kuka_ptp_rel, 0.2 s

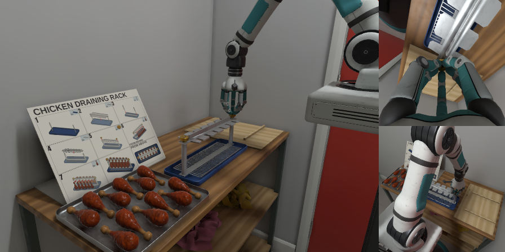R joints 5 26 119 0 35 20, 514 -40 950, 0 0 -100, 90 -43 0, 15, tips 0 -15 146, 15 -6 146, 11 12 146, -10 13 145, -15 -5 146. Torso joints 745. Base. Camera -10 964 1234, 57 -76 -30, -80 -60 2

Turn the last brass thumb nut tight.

PTP_REL {A1 0.02, A2 -0.02, A3 0.03, A4 0.05, A5 -0.04, A6 22.64}
GRIP(0.9)
SET_thumb({thumb_x 0.0, thumb_y -0.9, thumb_z 0.1})
SET_index({index_x 0.9, index_y -0.8, index_z 1.0})
SET_middle({middle_x 0.9, middle_y 1.0, middle_z 0.0})
SET_ring({ring_x -0.3, ring_y 1.1, ring_z 0.9})
SET_little({little_x -1.1, little_y -1.0, little_z 0.1})
